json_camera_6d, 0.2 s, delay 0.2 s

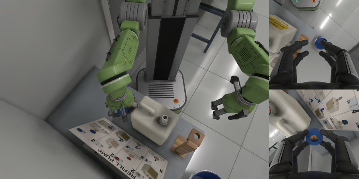R -48 78 667, 3 43 90, -95 29 -11, 29, tips 19 -21 147, 18 23 146, -18 23 146, -18 -21 146. L 343 90 638, 4 43 90, 100 1 -5, 32, tips 18 24 147, 18 -24 147, -18 -24 147, -18 24 147. Base. Camera 1657, -4 -43 -90
{"right": {"position": [-0.048, 0.078, 0.667], "rotation": [0.306, 0.856, -0.417, -0.952, 0.288, -0.107], "gripper": 0.029, "thumb": [0.019, -0.021, 0.147], "index": [0.018, 0.023, 0.146], "middle": [-0.018, 0.023, 0.146], "ring": [-0.018, -0.021, 0.146]}, "left": {"position": [0.343, 0.090, 0.638], "rotation": [0.031, -0.901, 0.433, 0.999, 0.010, -0.049], "gripper": 0.032, "thumb": [0.018, 0.024, 0.147], "index": [0.018, -0.024, 0.147], "middle": [-0.018, -0.024, 0.147], "ring": [-0.018, 0.024, 0.147]}, "base": [0.000, 0.000, 0.000]}

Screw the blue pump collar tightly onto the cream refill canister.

{"right": {"position": [0.050, 0.075, 0.645], "rotation": [0.492, 0.780, -0.387, -0.870, 0.459, -0.180], "gripper": 0.014, "thumb": [0.018, -0.009, 0.142], "index": [0.020, 0.006, 0.140], "middle": [-0.016, 0.007, 0.141], "ring": [-0.016, -0.006, 0.140]}, "left": {"position": [0.343, 0.090, 0.638], "rotation": [0.031, -0.901, 0.433, 0.999, 0.010, -0.050], "gripper": 0.032, "thumb": [0.018, 0.024, 0.147], "index": [0.018, -0.024, 0.147], "middle": [-0.018, -0.024, 0.147], "ring": [-0.018, 0.024, 0.147]}, "base": [0.000, 0.000, 0.000]}
